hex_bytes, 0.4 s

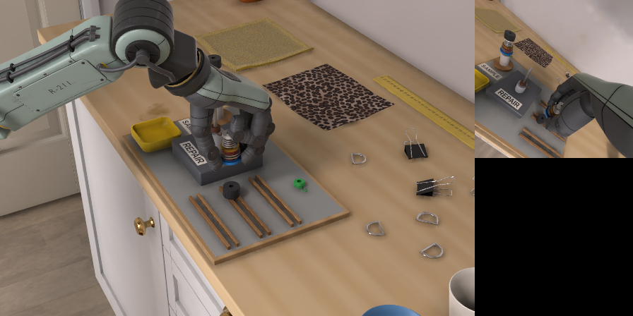R -24 592 883, 0 100 0, 85 0 52, 25, tips 19 33 149, 31 78 150, 8 77 149, -14 51 68. Camera 1582, -1 56 83, 100 2 0

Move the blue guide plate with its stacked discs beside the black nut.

7FE800828800800800E86800800800800800800800800800800800800
